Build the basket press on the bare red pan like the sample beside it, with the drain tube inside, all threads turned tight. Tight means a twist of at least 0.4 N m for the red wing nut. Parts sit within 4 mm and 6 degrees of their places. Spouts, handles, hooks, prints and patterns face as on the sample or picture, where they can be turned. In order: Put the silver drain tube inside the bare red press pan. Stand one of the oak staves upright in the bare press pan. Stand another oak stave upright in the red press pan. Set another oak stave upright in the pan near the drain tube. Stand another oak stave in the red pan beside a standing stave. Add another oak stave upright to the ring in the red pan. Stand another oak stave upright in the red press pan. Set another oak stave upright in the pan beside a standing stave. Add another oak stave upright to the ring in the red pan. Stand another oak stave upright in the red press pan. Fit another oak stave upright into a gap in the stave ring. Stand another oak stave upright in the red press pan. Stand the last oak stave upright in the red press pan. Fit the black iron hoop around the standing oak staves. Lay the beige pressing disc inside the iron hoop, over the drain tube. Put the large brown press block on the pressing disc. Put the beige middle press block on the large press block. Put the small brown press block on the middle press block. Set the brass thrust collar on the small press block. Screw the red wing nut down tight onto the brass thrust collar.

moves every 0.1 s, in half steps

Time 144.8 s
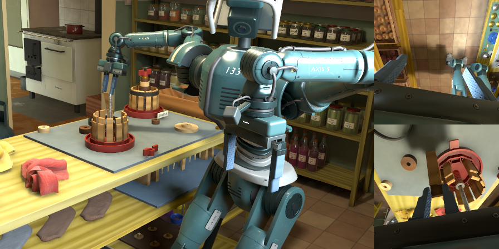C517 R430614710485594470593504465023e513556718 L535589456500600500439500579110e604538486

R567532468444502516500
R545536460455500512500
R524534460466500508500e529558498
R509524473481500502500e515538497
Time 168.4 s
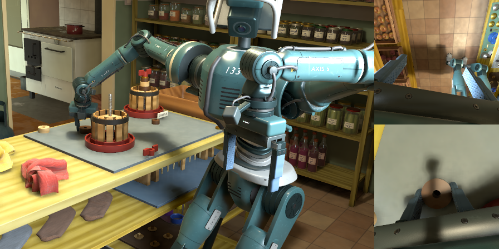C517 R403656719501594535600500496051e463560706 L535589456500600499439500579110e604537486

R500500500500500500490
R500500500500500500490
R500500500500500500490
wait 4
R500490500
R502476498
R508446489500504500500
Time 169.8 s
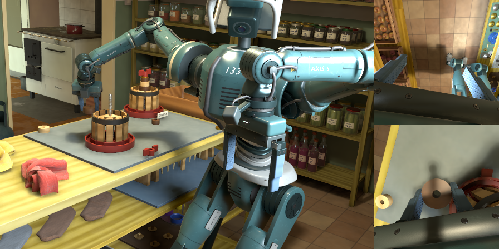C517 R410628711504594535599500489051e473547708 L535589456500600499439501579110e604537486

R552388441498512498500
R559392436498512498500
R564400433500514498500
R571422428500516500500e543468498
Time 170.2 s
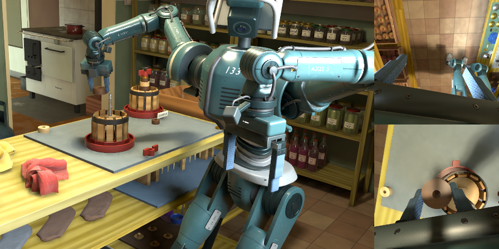C517 R424605696507594534598500479051e485535708 L535589456500600499439501579110e604537486

R571448430498516500500
R555482448498514498500
R535508468500510498500
R515516485
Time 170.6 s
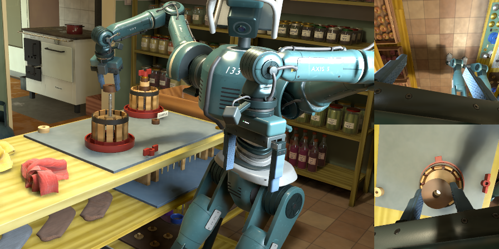C517 R434602686510594534596501471051e490532708 L535589456500600499439500579110e604537486

R505512495
R500506498
hold
hold
hold
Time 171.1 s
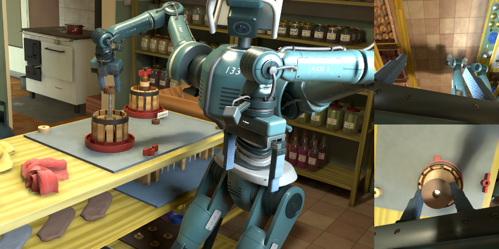C517 R434604686510594534596500471051e489532708 L535589456500600499439500579110e604537486

R500504500
R498508500498500498500
R498512500
R500514500
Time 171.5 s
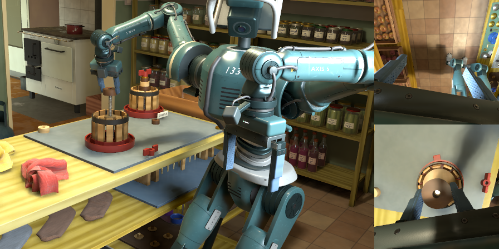C517 R434606686511594533596499471051e488533708 L535589456500600499439500579110e604537486

R500510500
R500504500
R500502500
hold
hold
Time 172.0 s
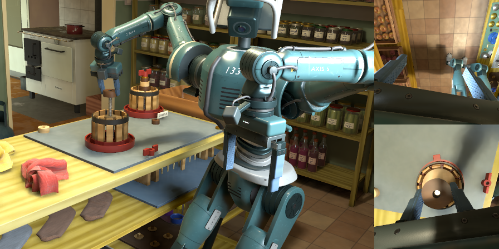C517 R434607686511594533596499471051e488533708 L535589456500600499439500579110e604537486

hold
R500512500
R500528500
R500546500
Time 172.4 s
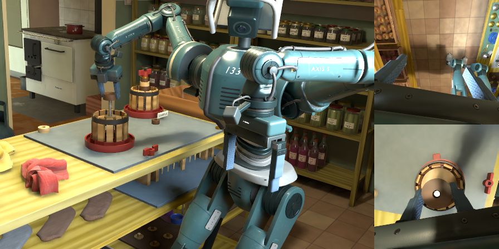C517 R434611686511594533596499471051e487534708 L535589456500600499439500579110e604537486

R500560500
R500564500
R500560500
R500544500
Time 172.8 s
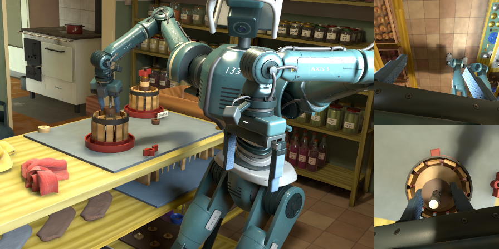C517 R434625686511594533596499471051e481537708 L535589456500600499439500579110e604537486

R500526502
R500512500
hold
R500504500500500500500
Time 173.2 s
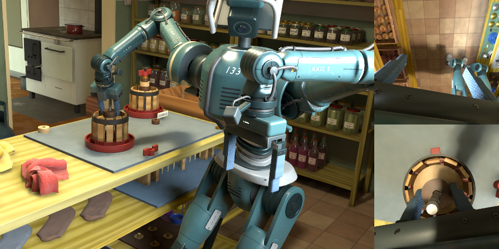C517 R434627686510594534596500470051e480538708 L535589456500600499439500579110e604537486

hold
hold
R500504500498500500519
hold
R500500500
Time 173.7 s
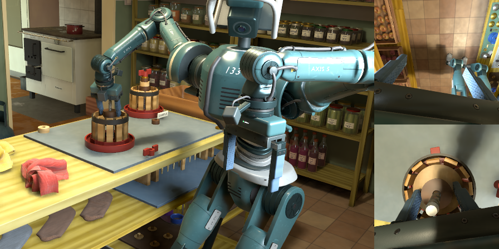C517 R434627686510594533596500470066e480538708 L535589456500600499439500579110e604537486

hold
R498494498
R497486493e502506502
R489474484500498500500
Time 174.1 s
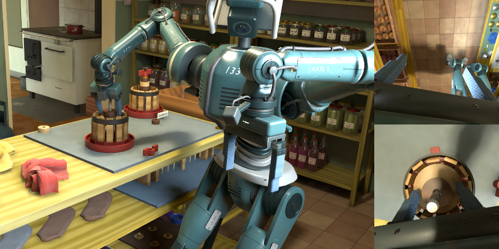C517 R434626685510594533596500470070e480539708 L535589456500600499439500579110e604537486

R474462468500492500500
R446466461502480500500
R410480460502466502500
R383496475501458504496
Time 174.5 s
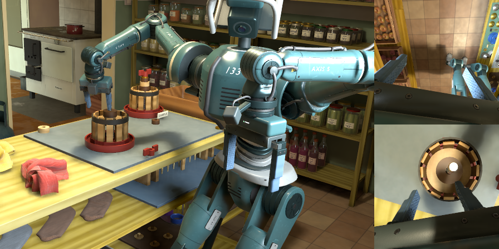C517 R421619678504594535599501485070e472545707 L535589456500600499439500579110e604537486

R371512495503456505500
R368524517505454505500
R370536538505456505500
R377544555507458505500
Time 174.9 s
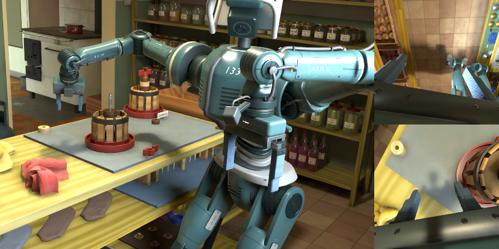C517 R393623681491593536598503518066e460562703 L535589456500600499439500579110e604538486

R385548567509458506500
R395552577509458504500
R405558588511458504500
R419562590513458507500
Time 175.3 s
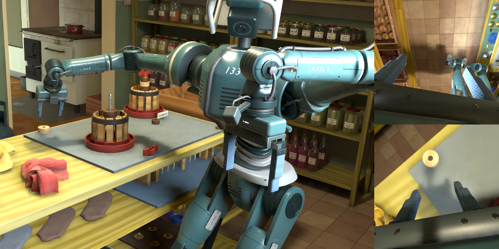C517 R371636698479591536588502548066e454577699 L535589456500600500439500579110e604538486

R437562592513462507500
R457554575511470504500
R474542548509480504500
R487526526506490503500
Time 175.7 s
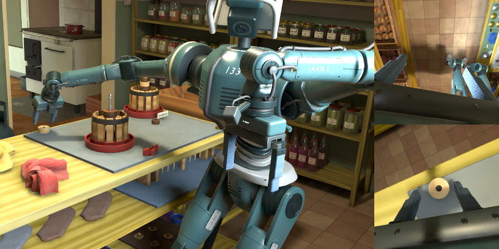C517 R361648713469588536575500566066e452585695 L535589456500600500439500579110e604538486

R496510511
hold
hold
R498510502
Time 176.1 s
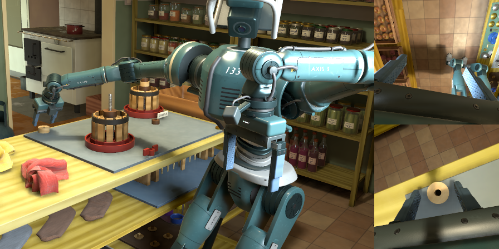C517 R360649714467587537574499567066e452586695 L535589456500600499439500579110e604538486

R498522502502498502500
R498528500
R500526502
R500518502
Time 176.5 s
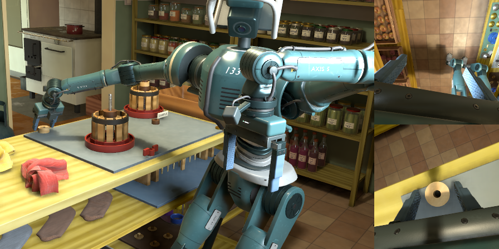C517 R360655715466587537574500568066e451589694 L535589456500600499439500579110e604538486

R500508500
R500502500
R500500500500500500460
R500500500500500500460
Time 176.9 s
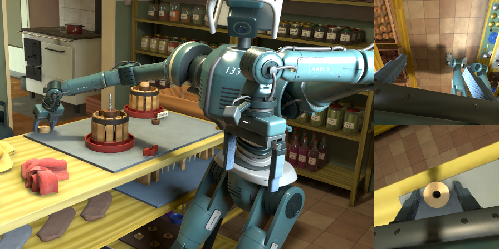C517 R360656715466586537574500568062e451589693 L535589456500600499439500579110e604538486

R500500500500500500460
R500500500500500500460
R500500500500500500460
R500500500500500500490
R500500500500500500490
R500500500500500500490
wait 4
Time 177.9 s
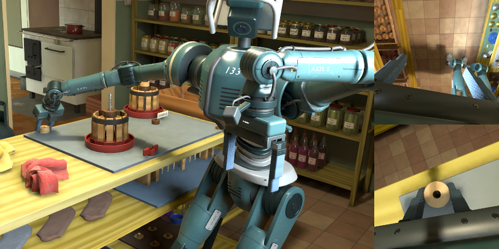C517 R360656715466586537574500568044e451589693 L535589456500600499439500579110e604538486

R500490500
R504476499500504500500
R520452494498512498500
R540430485494522497500
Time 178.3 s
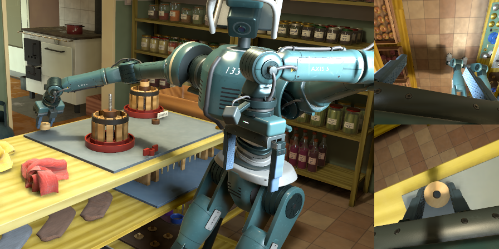C517 R362650714468587538576500565044e452585696 L535589456500600499439500579110e604538486

R565412478494532497500
R585404470494538497500
R599408464494538497500e538372524
R605414461495538495500
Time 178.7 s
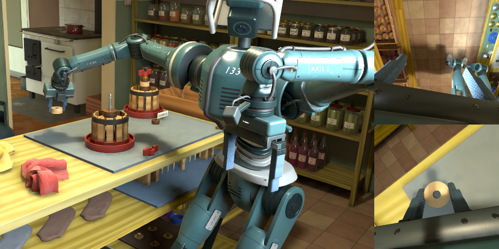C517 R379630708479588542590501543044e460560703 L535589456500600499439501579110e604538486

R610416460497540495500
R612420459499538496500
R614426459498538498500
R616430457500540498500
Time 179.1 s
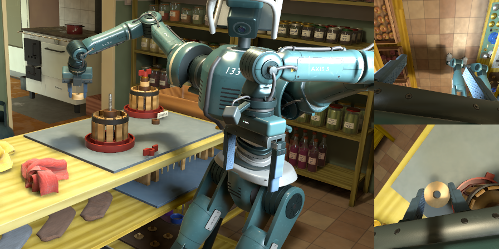C517 R403612698492589545599500516044e471540704 L535589456500600499439501579110e604538486

R621438456503544496500
R619448456505548497500
R603470463504546499500
R583490471504540499500
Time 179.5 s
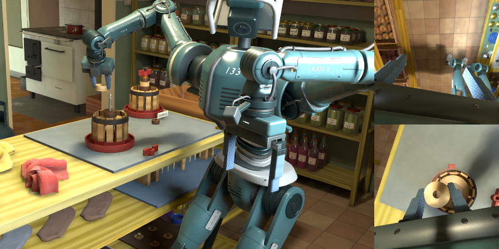C517 R428601689508587548598500482044e481529703 L535589456500600499439500579110e604538486

R551506481504526499500
R520514492502512498500
R505512497
hold
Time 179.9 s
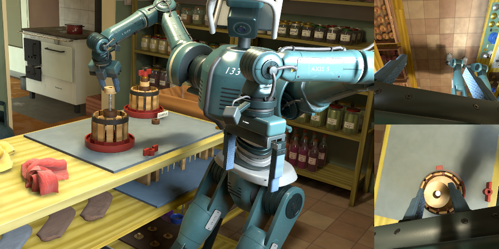C517 R434603686515586549596500470044e481528702 L535589456500600499439500579110e604538486

hold
hold
R500504502
R500508502
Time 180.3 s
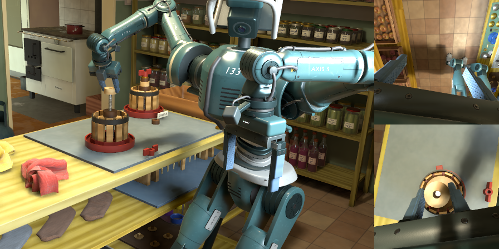C517 R434604687515586549596500470044e481528702 L535589456500600499439500579110e604538486

R500512500
R500514500
R500510502
R500506502
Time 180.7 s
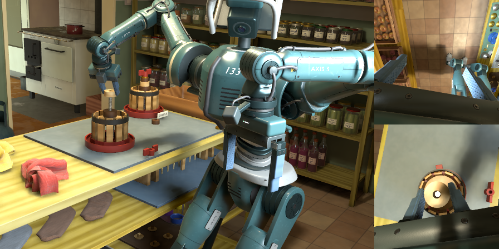C517 R434606687515586549596500471044e480529702 L535589456500600499439500579110e604538486

hold
hold
hold
R500512500
R500526500
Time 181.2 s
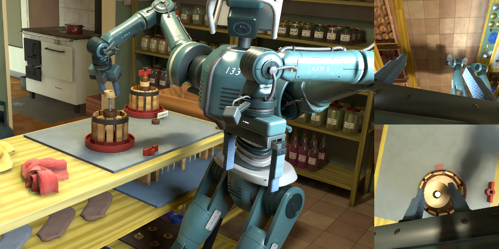C517 R434607687515586549596500471044e480530702 L535589456500600499439500579110e604538486

R500546500
R500558500
R500552500
R500536500
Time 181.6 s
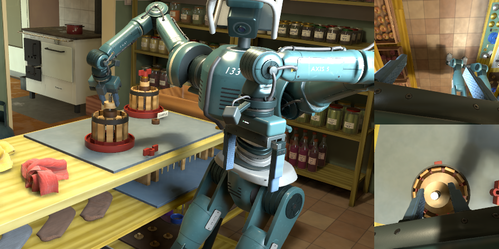C517 R434618687515586549596500470044e475534703 L535589456500600499439500579110e604538486

R500520500
R500508500
hold
hold
R500504500498500500518
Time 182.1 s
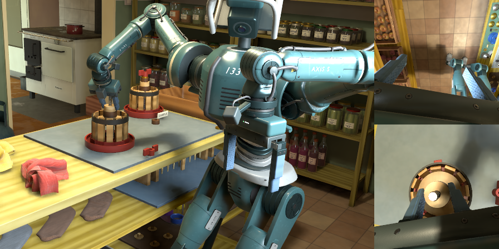C517 R434621687515586549596500471044e474535703 L535589456500600499439500579110e604538486

hold
hold
hold
hold
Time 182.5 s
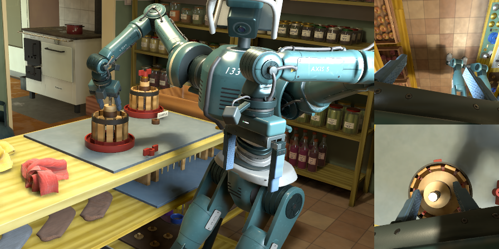C517 R434621687515586548596500471062e474535703 L535589456500600500439500579110e604538486

hold
R499496496
R496488489
R496478487500504502500e503504505
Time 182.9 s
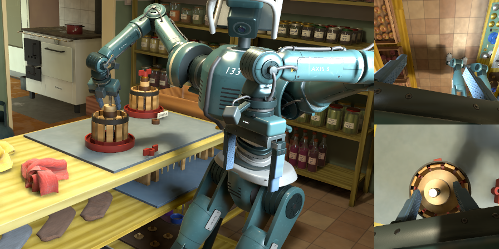C517 R434619685515586548595500470062e474535703 L535589456500600499439500579110e604538486

R496466489497510506500
R505466515494518509500
R523476558490526510500
R539492591488528512495
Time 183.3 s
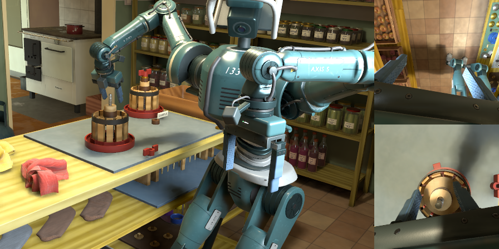C517 R437613693516590541589504455062e483530704 L535589456500600500439500579110e604538486

R550508612489526512500
R556520619492524511500
R558528619492524509500e577502513
R556534619491524506500e562516516
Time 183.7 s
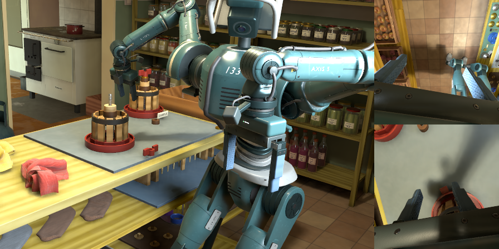C517 R450618719516594530579507439057e503527706 L535589456500600500439500579110e604537486

R557540617491524506500e550524516
R557546613493524507500e537532517
R558554609491526504500e526540521
R555564603491528504500e517552526
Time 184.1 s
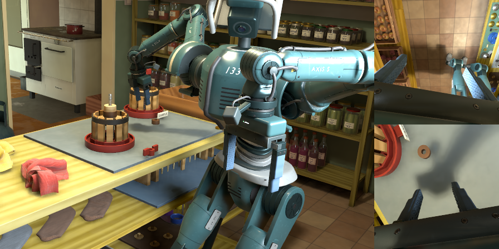C517 R463630744516597519565504424057e512534711 L535589456500600500439500579110e604538486

R554574598491528506500e511564529
R551578585491526504500e505570527
R543574570491524502500
R530562547494516501500
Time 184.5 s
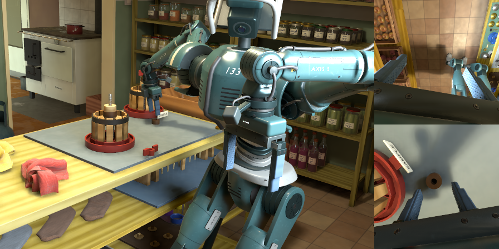C517 R474647761516598508548500412057e514549716 L535589456500600500439500579110e604538487

R514540523498508500500
R505520507500504500500
hold
hold
hold
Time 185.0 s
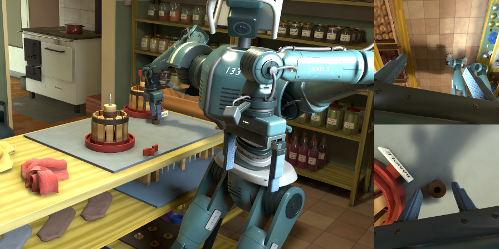C517 R475651763516598507546499411057e513554718 L535589456500600499439500579110e604538486

hold
R498510500
R498520500
R500526500
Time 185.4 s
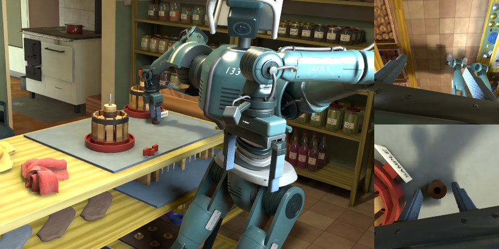C517 R475654763516598507546499411057e512555718 L535589456500600499439500579110e604538486

R500526500
R500516500
R500506500
hold
hold
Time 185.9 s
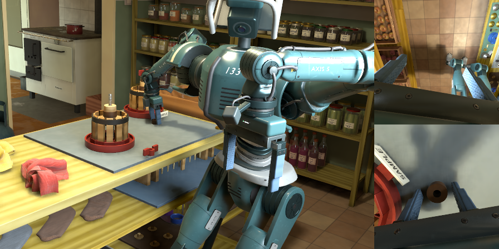C517 R475657763516598507546499411057e511557719 L535589456500600499439500579110e604538486

R500500500500498500460
R500500500500498500460
R500500500500500500460
R500500500500500500460
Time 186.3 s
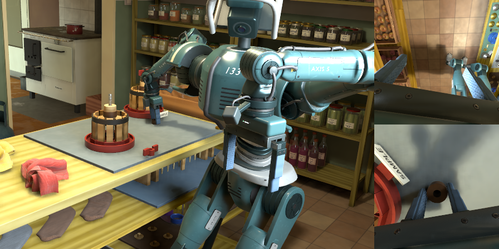C517 R475657763516598508547499412036e511557719 L535589456500600499439500579110e604538486

R500500500500500500461
hold
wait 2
R498490500
R494478497500498500500
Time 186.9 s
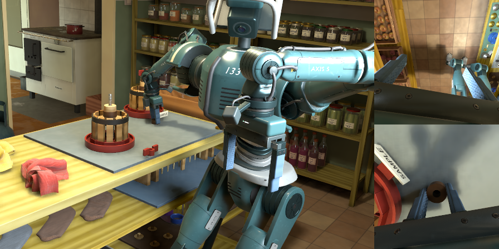C517 R475656763516598508547499412035e511557719 L535589456500600499439500579110e604538486

R478458486500488500500e507476495
R459442470498478500500e506464491
R441430448498470502500e498456489
R426424429498464502500e492452486
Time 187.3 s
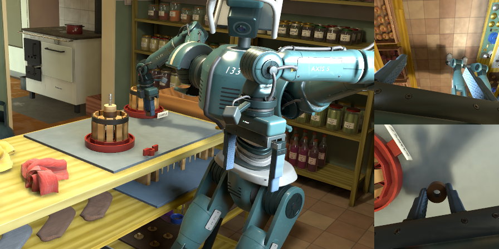C517 R466644756514599509560499420035e512549717 L535589456500600499439501579110e604537486

R425424416498464500500e489450484
R430426409498468500500e489458486
R435428404498470502500e491464486
R438428400498470502500e489470486
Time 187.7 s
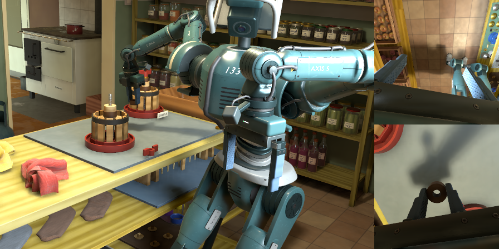C517 R450627736511599512579499438035e509539713 L535589456500600499439501579110e604537486

R443428397498468500500e486474487
R447428396498468500500e482476488
R454432393500466500500e480480490
R459436388500464500500e477486491
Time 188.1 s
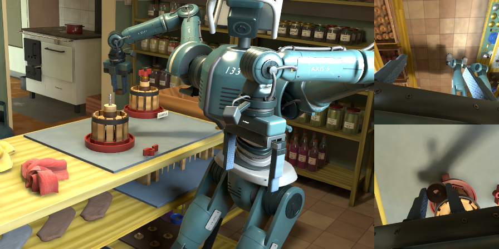C517 R438610713507599515592499460035e505533710 L535589456500600499439501579110e604537486

R472444384500460500500e477490493
R483458387500458500500
R493484409502462500500
R500506437500472500500
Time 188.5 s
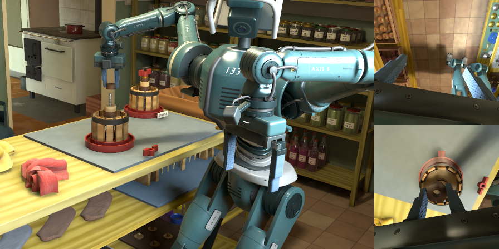C517 R434601690503598518599499490035e500531709 L535589456500600499439501579110e604537486

R502514468500486502500
R502514490
R500508500498500500500
hold
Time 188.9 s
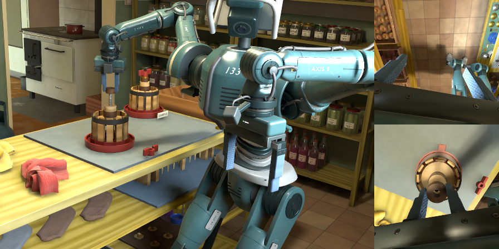C517 R434604685501598518600500496035e498532709 L535589456500600499439500579110e604538486

R500500500500500500500
R500500500
hold
R500504502
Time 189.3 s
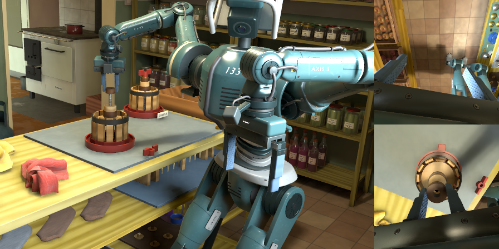C517 R434604685501598518600500496035e498532709 L535589456500600499439500579110e604538486

R500508502
R500512500
R500514500502500500500
R500510500
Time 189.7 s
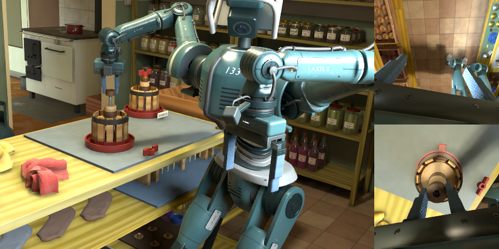C517 R434606686501598519600500496035e498532709 L535589456500600499439500579110e604538486

R500506500
R500502500
hold
hold
